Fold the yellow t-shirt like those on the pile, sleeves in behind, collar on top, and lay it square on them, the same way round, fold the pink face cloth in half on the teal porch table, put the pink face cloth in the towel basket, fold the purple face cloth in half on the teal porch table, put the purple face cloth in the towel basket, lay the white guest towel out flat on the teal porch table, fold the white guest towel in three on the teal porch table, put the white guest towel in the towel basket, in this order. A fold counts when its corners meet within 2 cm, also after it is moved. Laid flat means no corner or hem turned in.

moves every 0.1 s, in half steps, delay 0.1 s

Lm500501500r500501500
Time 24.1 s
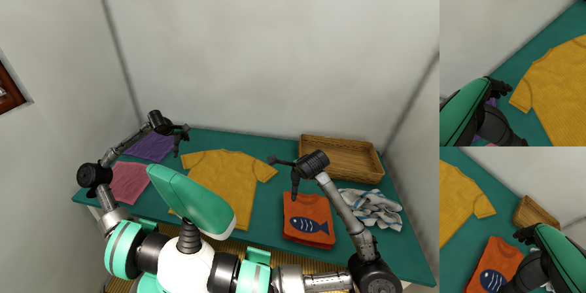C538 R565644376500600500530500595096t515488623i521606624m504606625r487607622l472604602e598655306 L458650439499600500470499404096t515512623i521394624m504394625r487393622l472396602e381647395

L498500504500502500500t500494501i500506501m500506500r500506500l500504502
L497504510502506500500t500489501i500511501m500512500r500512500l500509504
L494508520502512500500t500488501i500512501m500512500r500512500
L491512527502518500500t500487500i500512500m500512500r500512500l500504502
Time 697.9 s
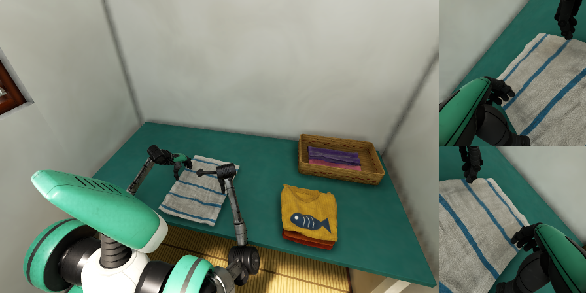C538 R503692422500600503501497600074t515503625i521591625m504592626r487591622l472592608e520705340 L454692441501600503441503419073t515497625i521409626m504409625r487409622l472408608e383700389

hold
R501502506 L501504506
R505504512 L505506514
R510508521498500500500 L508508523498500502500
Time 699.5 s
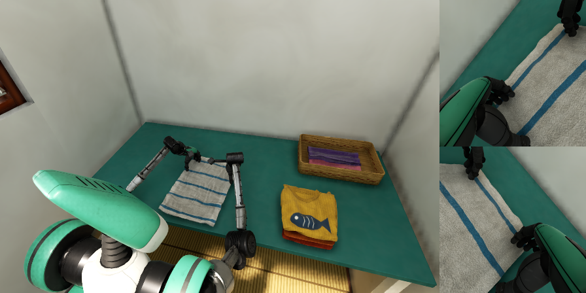C538 R513702445500600496499504600074t515503625i521591625m504592626r487591622l472592608e517694351 L463702466498600497441496419073t515497625i521409626m504409625r487409622l472408608e392685396

R505510512 L505510512
R501504506 L503504506
L502502502
R500500498
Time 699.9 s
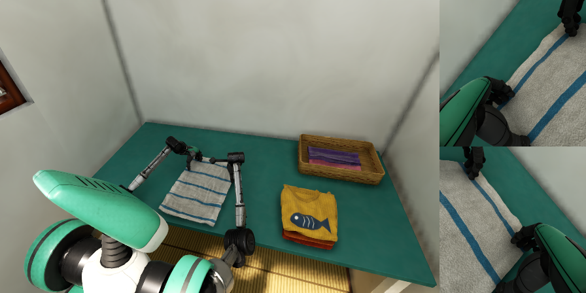C538 R513704448500600496499504600074t515503625i521591625m504592626r487591622l472592608e517694351 L464704469498600497441496419073t515497625i521409626m504409625r487409622l472408608e393685396

hold
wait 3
R500500500
R500502500 L500502500
hold
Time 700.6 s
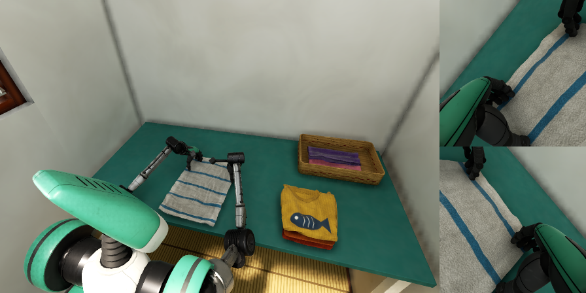C538 R513704448500600496499504600074t515503625i521591625m504592626r487591622l472592608e517694351 L464704469498600497441497419073t515497625i521409626m504409625r487409622l472408608e393685396

R498502500 L500502498
R500502500 L498502498
R500502498
R500502498 L500502500
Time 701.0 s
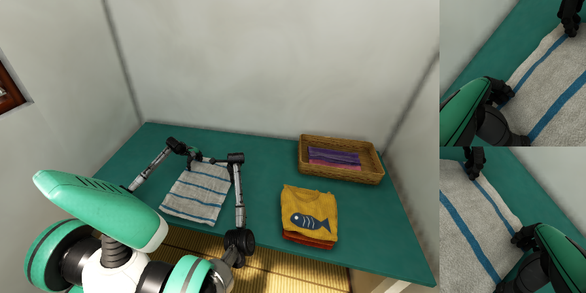C538 R513705448500600496499504600074t515503625i521591625m504592626r487591622l472592608e517694351 L464705469498600497441497419073t515497625i521409626m504409625r487409622l472408608e393685396

R500502498
R500504500 L500502498
R500502502r500498500l500499500 L498502500
R499502508t501505500i500497500m500499499r500495500l500496501 L498502504
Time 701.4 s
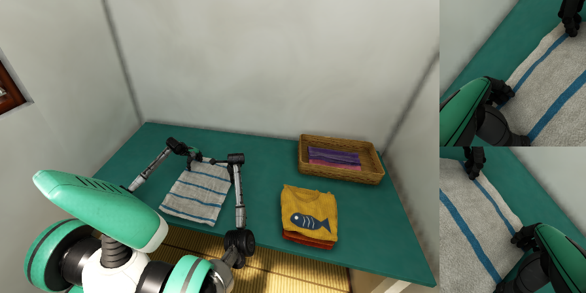C538 R513706448500600496499504600074t515503625i521591625m504591626r487591622l472592608e517695351 L464706469498600497441497419073t515497625i521409626m504409625r487409622l472408608e393686396

R499502512t501510500i500495500m500498499 L497502508
R499502512t501510500i500494500m500497500r500496500l500497501 L497502508
R499502512i500495500m500497500r500496500l500496500 L497502508
R499502514i500496500m500496500r500494500l500494500 L497502508t500498500i500501500m500501500r500504500l500503501
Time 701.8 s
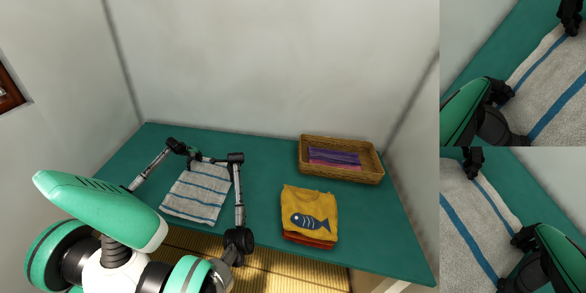C538 R513706450500600496499504600060t516512625i521585625m504587625r487586622l472588609e516693352 L463706470498600497441497419073t515497625i521409626m504409625r487409622l472408608e393685396

R501502514i500497500m500497500r500494500l500494500 L497502508t500492500i499504500m500503500r500505500l500505501
R501502514i500498500m500497501r500495500l500496500 L497502508t500487500i499507500m500504500
R499502514r500496500l500497500 L497502508t500491500r500504500l500503500
R499502512i500499500m500499501r500497500l500497500 L497502508i500505500m500504500r500505500l500504500
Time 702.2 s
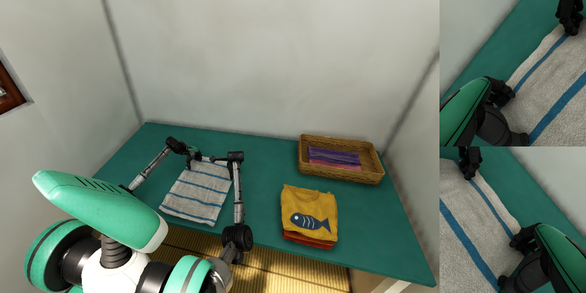C538 R513706453500600496499504600053t516513625i521581625m504582625r487579622l473581609e515691354 L463706472498600498441497419060t515488625i521413626m504413625r487414622l472413609e393684397

R499502512t499501500i500499500m500499500r500497500l500497500 L497502508i500504500m500505500r500507500l500506500
R501502514i500499500 L497502508r500506500l500505500
R501502514i500499500r500498500l500498500 L495502510i500503500m500503500r500505500l500504500
R501502514i500499500 L495502510m500503500r500504500l500503500
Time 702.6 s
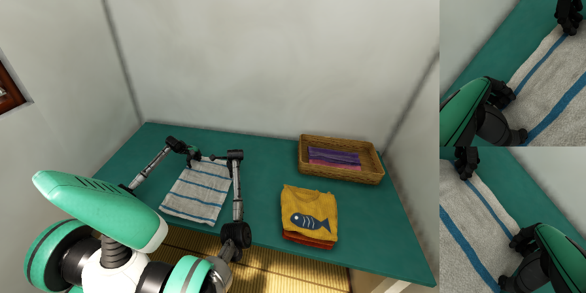C538 R513706456500600496499504600051t515514625i521579625m504580625r487576622l472577609e513689356 L462706473498600497441497419053t516486625i521418626m504418625r487422622l472420609e394683397

R501502514t500501500m500500501r500498500 L497502508l500503500
R501502514l500499500 L497502508i500502500r500502500
R499502510m500499500 L497502508m500502501r500502500l500502500
Rt500501500i500499500r500499500l500499500 Ll500502500
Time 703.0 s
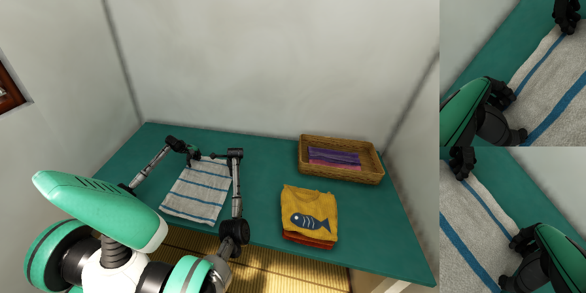C538 R513706459500600496499504600049t515515625i521578625m504578625r487574622l472576609e512686358 L462706475498600497441497419051t516486625i522420625m504421625r487425622l472423609e394682397

Rl500499500 Li499501500m500501500r500502500
Rt500501500 Lt499499500i499501500m500501500l500502500
Rr500499500l500499500
R502502502r501500500 L498502502l500501500
R502502504t500500499i500501500m500501501r500503500l500503500 L500502504t500501500i500499500m499499500r500496500l500496500
R502502504t500497500i500505500m500504501r500509500l500509500 L501502506t500504500i500496500m499495500r500491500l500490500
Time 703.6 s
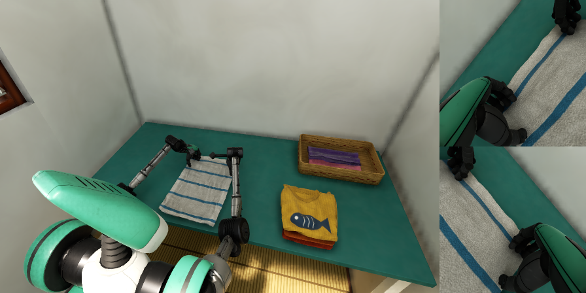C538 R513706459500600497499503600047t515515624i521577625m504578625r488574622l472576609e512686358 L462706475498600497441497419049t515486625i521421625m504422625r487426622l472424609e395682397

R502502504t500496500i500506500m500505501r500510500 L501502506r500490500l501492500
R499502506t500496500i500506500m499506500l500507500 L502502504t500503499i500496500m500495500
R499502506t500495500i500507500m499507500r500505500l501503500 L504502504t500504500i500494500m500494500r500495500l500495500
R499502506i500506500m499507500l500503500 L504502504i500494500m500493500
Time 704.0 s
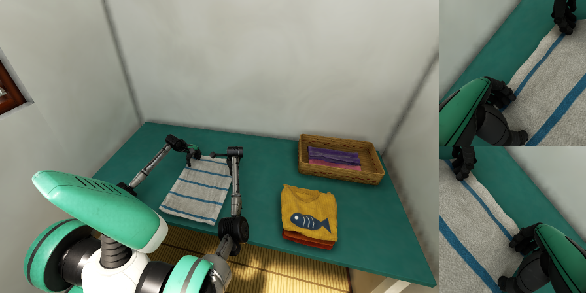C538 R513706460500600497499503600056t515511624i521582625m504582625r488583622l472585609e511685359 L462706476498600497441497419057t515489624i521418625m504418625r487416622l473416609e396681397

Rt500498500i500505500l500502500 Li500494500
Rm500504501 Lt500501500
Lm500497501
Lt500497500i500501500m500500501r500504500l500504500
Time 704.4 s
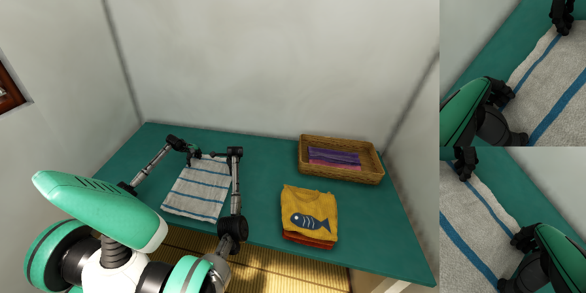C538 R513706460500600497499503600063t515509624i521587625m504587625r488585622l472588609e511684359 L462706476498600498441497419065t515492625i521412625m504412625r487414622l472412609e396680397

R500498500t500498500i500502500m500503500r500502500l500501500 L502498500t501492500i500505500m500503500
R500490500 L502490500t501487499i500508500m500504500l500503500
R500480500t500494500i500507500m500508500r500506500l500504499 L500480500t500492500i500505501m500502500r500499500l500499500
R498468498502502500500t500489500i500509500m500513500r500511500l500509497 L498468498t500509501i500492501m500492501r500489501l500491498
R495460488t500485500i500512500m500513500r500515500l500511495 L495460488500498498500t499526500i500483500m500482500r500480500l500485495
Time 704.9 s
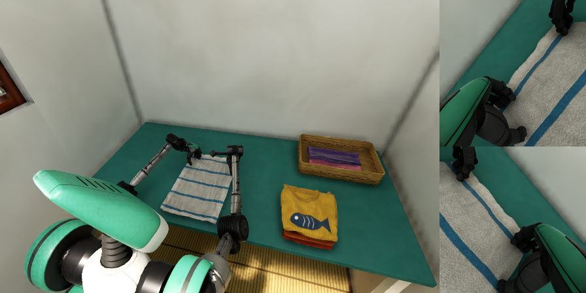C538 R513703461500600496499504600072t515505624i521592625m504593625r487590622l472591609e511683359 L462703477498600497441497419050t515482625i521418626m504415625r487417622l472415609e396679398

R494458475504500498500t500485499i500509500m500512500r500515500l500511495 L492458477502498496500t500528498i500482499m500480500r500479499l500485494
R493462467504500500500i500507499m500506500l499509495e528512482 L487460471t500519497m500487499
R491466461i500504499e532512479 L483466464502500498500i500492498
R488470457502500500500e526516480 L484468460
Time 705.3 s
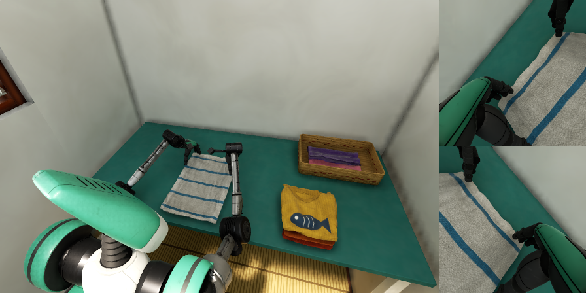C538 R512695455500600500500500600096t515489623i521604625m504606625r487607622l472601604e516685356 L460695472500600499442499419096t515511623i521398625m504394625r487394622l472398603e391681398

R486476453 L478476460
R488482455 L477480462
R491486461 L481486464
R493490469 L484490472
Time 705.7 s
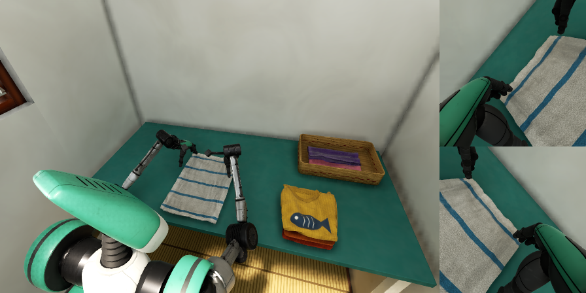C538 R509690446501600501500499600096t515488623i521606624m504606625r487607622l472601604e520690352 L456690463500600500442500419096t515512623i521394624m504394625r487393622l472398603e386685397

R494494475 L490494479
R495496484 L493496487
L497498494
hold
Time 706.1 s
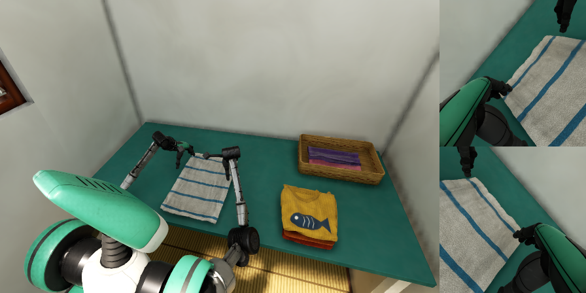C538 R508689441500600501500499600096t515488623i521606624m504606625r487607622l472601604e521691351 L454689459500600499442500419096t515512623i521394624m504394625r487393622l472398603e384687397

hold
hold
hold
B497500500
B487499500
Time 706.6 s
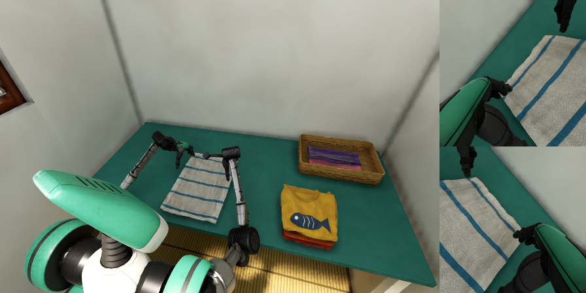C538 R508689441500600500500500600096t515488623i521606624m504606625r487607622l472601604e520691350 L454689459500600499442499419096t515512623i521394624m504394625r487393622l472398603e384687397

B472498500
B458498500
B448497500
B442497499
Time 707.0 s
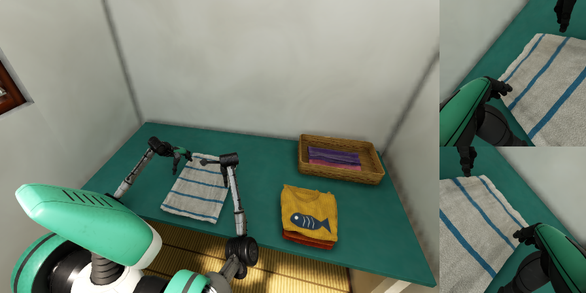C538 R504689426500600500500500600096t515488623i521606624m504606625r487607622l472601604e516691335 L450689443500600499442499419096t515512623i521394624m504394625r487393622l472398603e380687381

B441497500
B443497500
B449497500
B457498499
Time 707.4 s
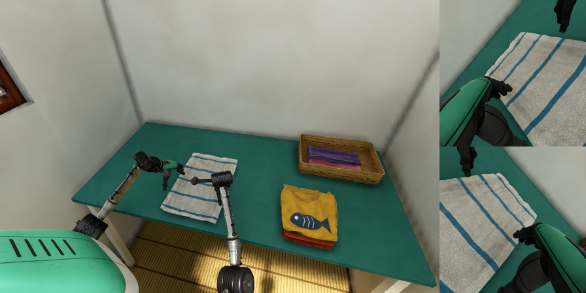C538 R498688401500600500500500600096t515488623i521606624m504606625r487607622l472601604e510691311 L444688419500600499442500419096t515512623i521394624m504394625r487393622l472398603e374687357

B470499500
B484499500
hold
hold
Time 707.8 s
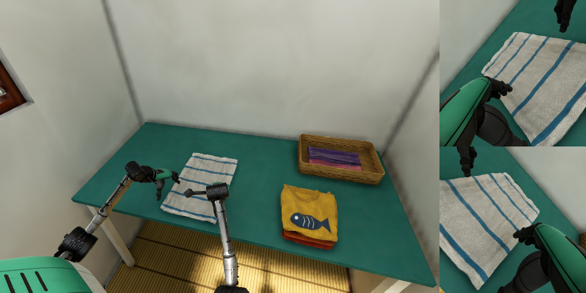C538 R496688393500600501501499600096t515488623i521606624m504606625r487607622l472601604e508691303 L442688411500600499442500419096t515512623i521394624m504394625r487393622l472398603e371687349

hold
hold
R498494496500500500500
hold
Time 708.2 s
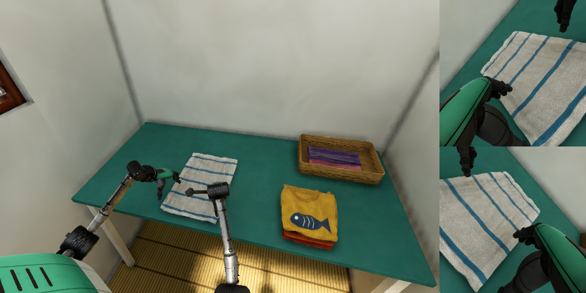C538 R496689393500600500501500600096t515488623i521606624m504606625r487607622l472601604e508691303 L442689411500600499442499419096t515512623i521394624m504394625r487393622l472398603e372687349

hold
hold
hold
hold
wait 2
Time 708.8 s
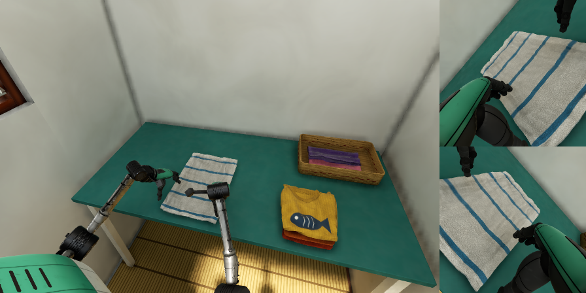C538 R496689394500600500501500600096t515488623i521606624m504606625r487607622l472601604e508691303 L442689411500600499442499419096t515512623i521394624m504394625r487393622l472398603e372687349

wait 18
R499500494502500500500 L496500496
R497502488 L493502489502500498500
R494504481504500500500 L489504485504500496500
R492504477506500501500 L486504481506500497500
R491508471508500499500 L480506474507500495500
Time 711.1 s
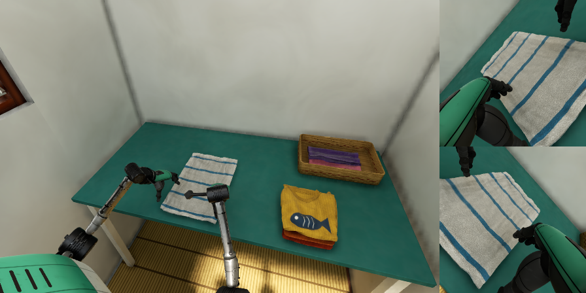C538 R495689391500600503501497600096t515488623i521606624m504606625r487607622l472601604e509695300 L440690409502600501441502419096t515512623i521394624m504394625r487393622l472398603e368690348

R489508465510500499500 L479508470507500495500
R487508465510498501500 L479508470509500495500
R489510465510498501500 L479508470509500495500
R489512465510500501500 L479510470509500493500
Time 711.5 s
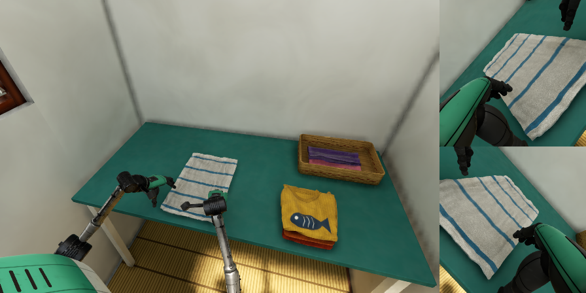C538 R493692383500599511500489599096t515488623i521606624m504606625r487607622l472601604e511702293 L436692402506599509442511419096t515512623i521394624m504394625r487393622l472398603e360697344

R489514465510500499500 L478514472511500493500
R489516467514500499500 L480516474511502491500
R491518469516500501500 L482518474513502491500
R494524475516500501500 L484524478513500491500
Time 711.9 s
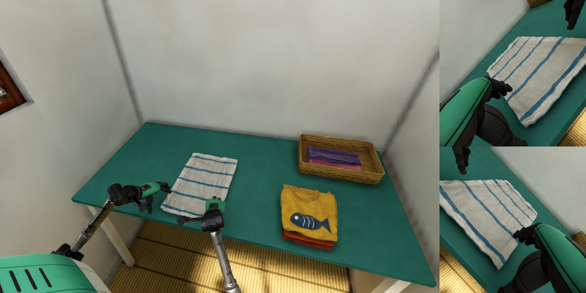C538 R491695376500598522500478598096t515488623i521606624m504606625r487607622l472601604e512709283 L432695397513598517442521421096t515512623i521394624m504394625r487393622l472398603e352704337

R496528480516500499500 L488528483513500491500
R495532484514500499500 L491532487511500491500
R495534488514498501500 L491536489511500491500
R499536492512498501500 L493536491511500493500
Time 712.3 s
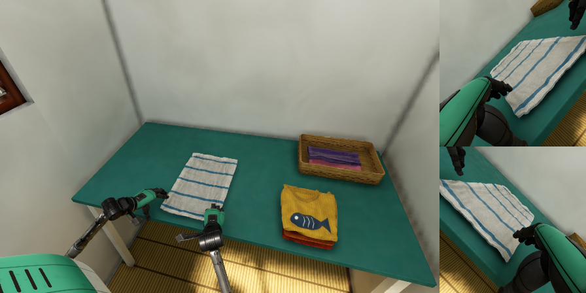C538 R490701373500595531500469595096t515488623i521606624m504606625r487607622l472601604e512716271 L430701394519595525444531423096t515512623i521394624m504394625r487393622l472398603e344711329

R501534494510500499500 L496536496509500495500
R500530498 L500530498506500497500
R500526500502500500500 L500526500502500498500
R500520500 L500520500
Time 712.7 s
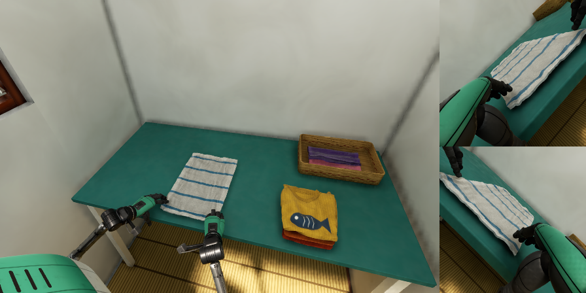C538 R490708373500593537500463593096t515488623i521606624m504606625r487607622l472601604e511719265 L429708394522593531445538425096t515512623i521394624m504394625r487393622l472398603e341714323

R500512500 L500516500
R500506500
R500502500
hold
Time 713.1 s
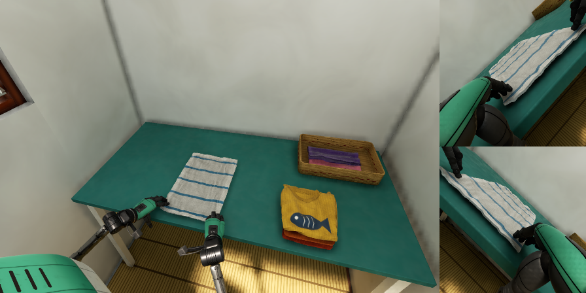C538 R490710373500593537500463593096t515488623i521606624m504606625r487607622l472601604e511720264 L429710394522593530445537425096t515512623i521394624m504394625r487393622l472398603e341714322

hold
L498500500
R500502502 L498502500
R502506504 L498506498
R502506504
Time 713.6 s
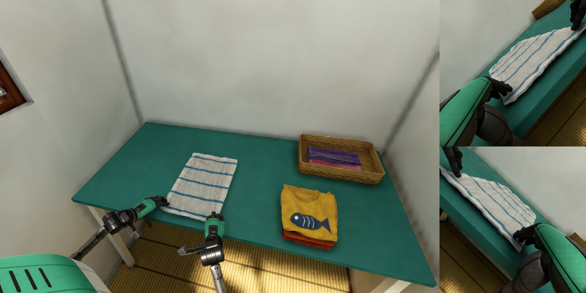C538 R490711373500593537500463593096t515488623i521606624m504606625r487607622l472601604e511720264 L429711394522593530445537425096t515512623i521394624m504394625r487393622l472398603e340715322

L500504500
R500502500 L500502500
R500504498 L500504498
R500504498
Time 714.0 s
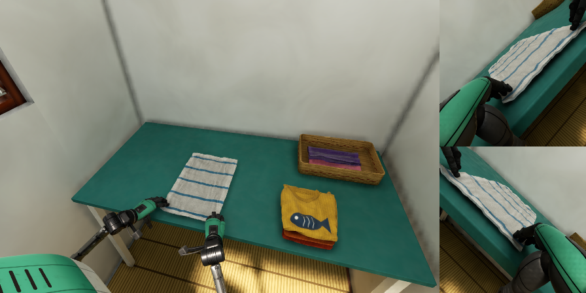C538 R490712374500593537500463593096t515488623i521606624m504606625r487607622l472601604e510720263 L429712394522593530445537425096t515512623i521394624m504393625r487393622l472398603e340715322

R500504498502500500500 L500504498
R498504498504500500500 L498506498502500498500
R499506494506500501500 L497508494506500497500
R497506492508500501500 L497508492509500495500
